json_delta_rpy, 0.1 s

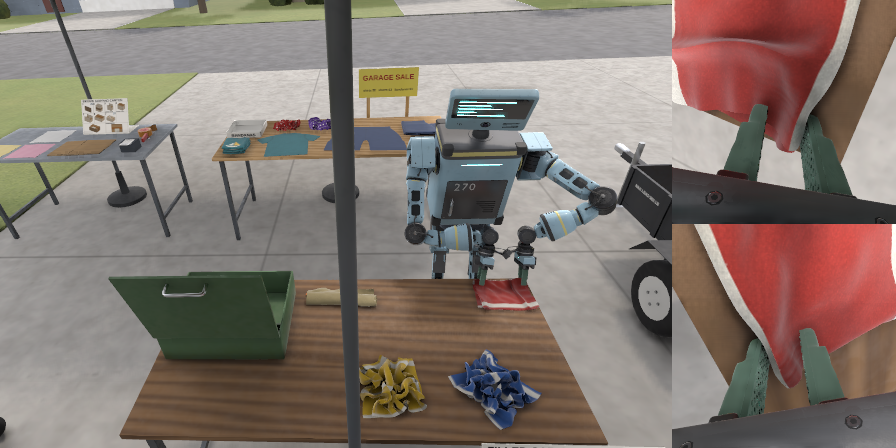R 362 1 26, 38 -13 -92, 93 0 38, 26. L 361 180 24, 38 -2 -92, -92 1 -38, 27. Base. Camera 1730 -520 1265, -83 -6 -56, -4 100 -5

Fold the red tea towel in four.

{"right": {"position": {"x": -6.0, "y": 0.0, "z": 0.5}, "rotation": {"roll": -0.5, "pitch": 1.9, "yaw": 1.5}, "grip": 0.29}, "left": {"position": {"x": -5.5, "y": -0.3, "z": 0.8}, "rotation": {"roll": 0.1, "pitch": 1.6, "yaw": 0.3}, "grip": 0.29}}
